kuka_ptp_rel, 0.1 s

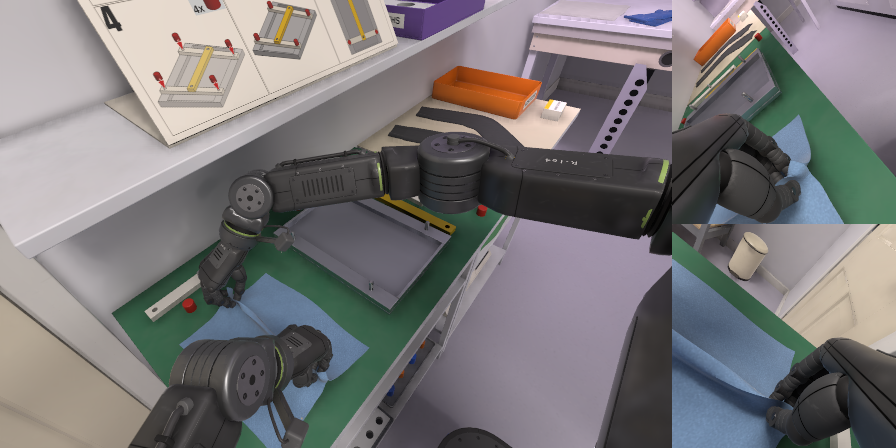R joints 82 -2 -89 42 109 -56 -47, 607 108 31, 0 1 -100, 15 99 1, 0, tips 13 33 103, 17 45 105, 3 48 104, -11 43 103, -23 44 92. L joints 77 58 -90 121 95 -50 -28, 407 112 30, 0 -1 -100, -9 100 -1, 0, tips 14 -35 102, 17 -47 104, 3 -47 104, -10 -45 102, -23 -47 92. Torso joints 623. Base. Camera 231 228 522, 50 -53 -69, -76 -65 -6

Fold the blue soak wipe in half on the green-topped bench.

R: PTP_REL {A1 0.04, A2 0.02, A3 0.07, A4 0.02, A5 -0.04, A6 -0.07, A7 0.04}
R: GRIP(0.0)
L: PTP_REL {A1 -0.02, A2 0.04, A3 0.04, A4 -0.03, A5 0.07, A6 -0.03, A7 -0.09}
